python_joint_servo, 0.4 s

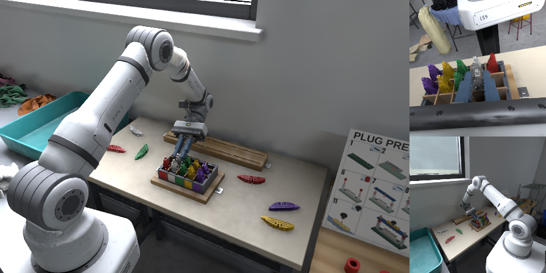R joints 11 57 86 -7 102 5, 459 -105 87, -90 4 -42, 12 98 -15, 16. Torso joints 533. Base. Camera -243 -420 688, 78 25 -57, 31 -95 0
arm.servo_j([0.189, 0.990, 1.492, -0.130, 1.786, 0.083])
arm.gripper.move(0.016)
torso.move(0.533)
base.move(0.000, 0.000, 0.000)

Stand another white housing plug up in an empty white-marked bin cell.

arm.servo_j([0.189, 0.991, 1.491, -0.130, 1.787, 0.084])
arm.gripper.move(0.031)
